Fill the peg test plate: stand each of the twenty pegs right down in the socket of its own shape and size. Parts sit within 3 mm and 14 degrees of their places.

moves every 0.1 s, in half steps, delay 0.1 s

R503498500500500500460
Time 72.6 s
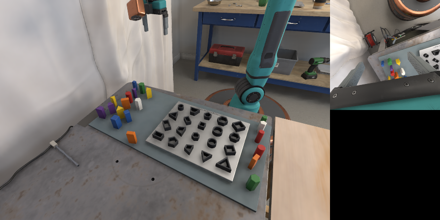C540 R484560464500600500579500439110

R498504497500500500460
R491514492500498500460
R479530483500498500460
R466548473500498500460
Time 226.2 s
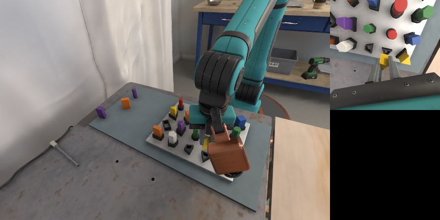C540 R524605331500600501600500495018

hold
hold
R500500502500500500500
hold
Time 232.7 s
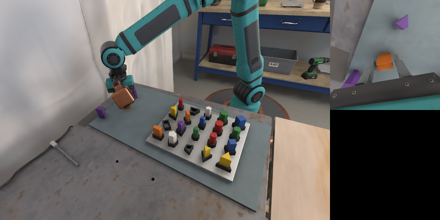C540 R445619405500600500598500518045

R504498501500500500464
R502498500500500500500
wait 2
R502484500
R502468500
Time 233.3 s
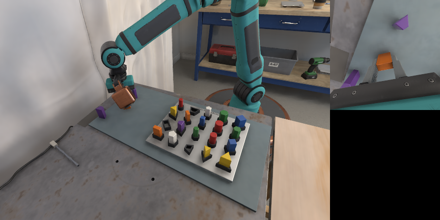C540 R445619405500600500598500518033

R502440500
R504416499
R518398489
R535392474500502500500
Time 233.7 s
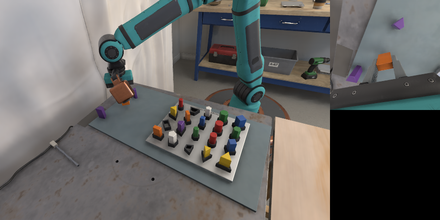C540 R446609405500600500598500519033

R561404455500518500500
R585424437500538500500
R603452422500562500500
R613474417500582500500
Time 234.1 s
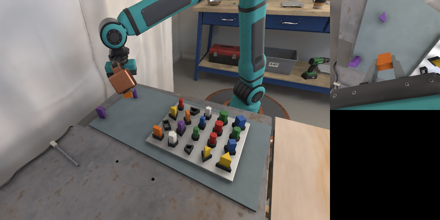C540 R456596397500600500600500504033

R615488412500594500500
R616494412498600500500
R617496412498602500500
R618500412498602501500
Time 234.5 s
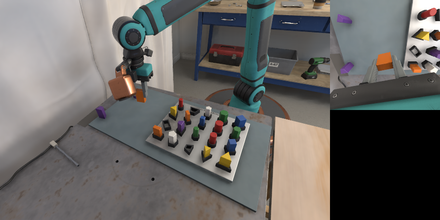C540 R472595384500600500590500456033

R614514415500602500500
R608530421500602500500
R586550438500604500500
R562562456500600500500
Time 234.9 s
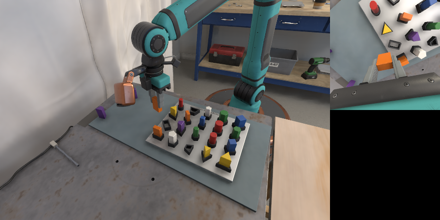C540 R488599372500600501555500417033

R535560475499576502500
R519548489497548501500
R508530496
R504514499
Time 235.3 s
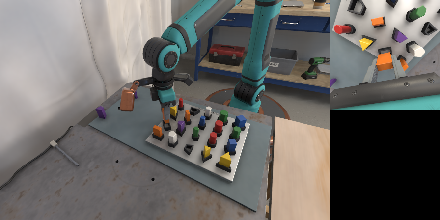C540 R493607369500600500525500403033

hold
hold
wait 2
R502504500502500500500
R502512500502502499500
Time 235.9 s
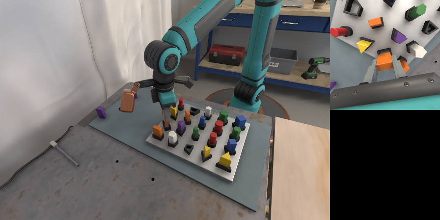C540 R493608369500600500524500403033

R502518500
R500520500
R502522500
R502524500
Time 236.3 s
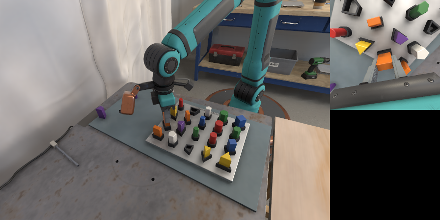C540 R493611369501600501523500403033

R502524500
R502520500
hold
R502506500
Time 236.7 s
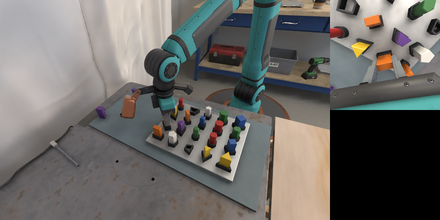C540 R493615369501600501523501403033

hold
hold
R502502500500500500514
R501502502500500500510
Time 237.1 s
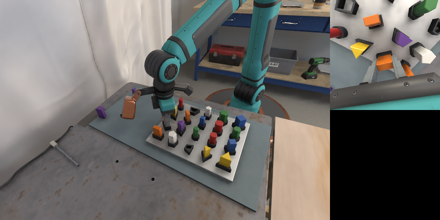C540 R493615369501600500523500403036

hold
hold
R502492500
R502480500
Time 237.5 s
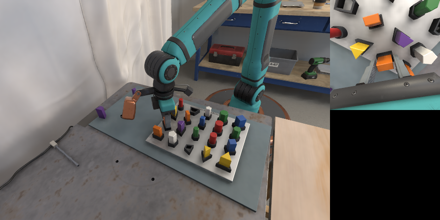C540 R493616369501600500523500403043

R500464500
R493440503
R480426508
R446426518500506502500
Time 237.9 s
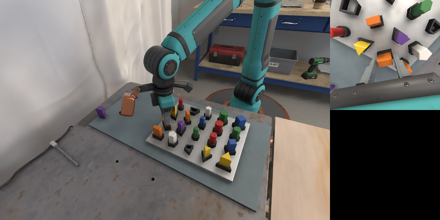C540 R492609369500600500523500403043

R413438529500512500500
R382458538500520500500
R368476543500524500491
R361488545500528502500
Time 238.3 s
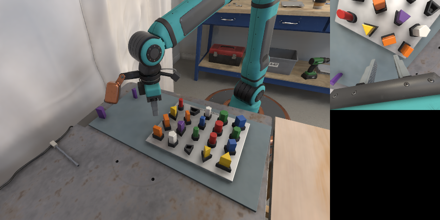C540 R477601373501600500516500401036

R359494547502530502500
R358496546502530502500
R358496545502532502500
R358496547500532502500
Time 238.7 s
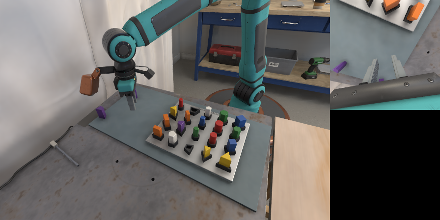C540 R456601380500600500500500400034

R360498546500532502500
R360502546500532502500
R363508544500530502500
R378518540500530502500
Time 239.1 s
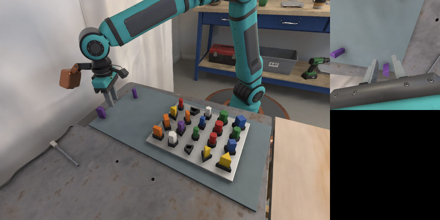C540 R435601387500600500484500401034

R400528533500530502500
R432534524500528502500
R460532514500524502500
R481524507
